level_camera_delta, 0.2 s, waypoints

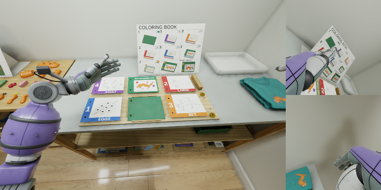R 444 174 213, 40 77 50, 78 0 -62, 96, tips 15 -12 123, 21 106 124, 4 106 125, -13 107 122. L -100 244 312, 100 3 -5, -4 -12 -99, 27, tips 59 -101 76, 27 -139 102, 4 -147 108, -17 -143 99. Base. Head -3 49. Camera 458, 0 76 65, 100 0 0

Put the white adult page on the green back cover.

L500500500500500500473t485517516i502521515m501600487r506591501 E500500
